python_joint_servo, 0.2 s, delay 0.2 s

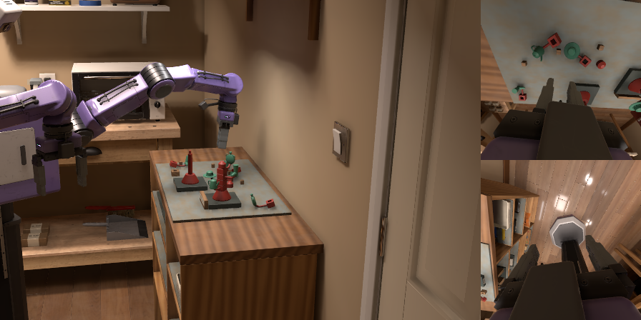R joints 111 14 95 91 68 124 -143, 423 32 214, 0 0 -100, 0 -100 0, 94. L joints 141 46 -89 60 67 -101 -12, 138 777 129, -4 -14 -99, 83 -56 4, 29. Torso joints 716. Camera 1726 -575 696, -71 64 -29, 67 74 2
right.servo_j([1.935, 0.239, 1.665, 1.589, 1.183, 2.157, -2.495])
right.gripper.move(0.094)
left.servo_j([2.468, 0.809, -1.547, 1.046, 1.161, -1.766, -0.207])
left.gripper.move(0.029)
torso.move(0.716)

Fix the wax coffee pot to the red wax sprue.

right.servo_j([1.934, 0.240, 1.665, 1.589, 1.183, 2.157, -2.497])
left.servo_j([2.668, 1.072, -1.640, 0.784, 1.327, -1.706, 0.285])
